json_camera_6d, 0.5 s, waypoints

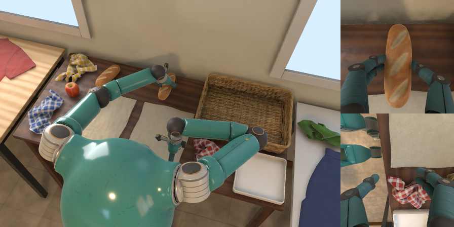R 16 187 1300, -2 58 81, 27 -78 57, 79, tips 0 -49 145, 12 48 147, -12 48 147. L -20 -159 1604, 16 14 98, 94 29 -19, 52, tips 0 37 145, 12 -29 146, -12 -34 146. Base. Camera 2050, 2 -58 -81
{"right": {"position": [0.016, 0.187, 1.300], "rotation": [-0.961, -0.235, 0.143, 0.274, -0.776, 0.568], "gripper": 0.079, "thumb": [0.000, -0.049, 0.145], "index": [0.012, 0.048, 0.147], "middle": [-0.012, 0.048, 0.147]}, "left": {"position": [-0.020, -0.159, 1.604], "rotation": [0.313, -0.946, 0.085, 0.937, 0.293, -0.192], "gripper": 0.052, "thumb": [0.000, 0.037, 0.145], "index": [0.012, -0.029, 0.146], "middle": [-0.012, -0.034, 0.146]}, "base": [0.000, 0.000, 0.000]}

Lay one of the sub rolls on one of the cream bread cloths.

{"right": {"position": [0.016, 0.187, 1.300], "rotation": [-0.961, -0.235, 0.144, 0.274, -0.777, 0.567], "gripper": 0.079, "thumb": [0.000, -0.049, 0.145], "index": [0.012, 0.048, 0.146], "middle": [-0.012, 0.048, 0.146]}, "left": {"position": [-0.032, -0.115, 1.551], "rotation": [0.562, -0.827, 0.010, 0.773, 0.521, -0.361], "gripper": 0.036, "thumb": [0.000, 0.031, 0.145], "index": [0.012, -0.023, 0.145], "middle": [-0.012, -0.030, 0.146]}, "base": [-0.001, 0.000, 0.000]}
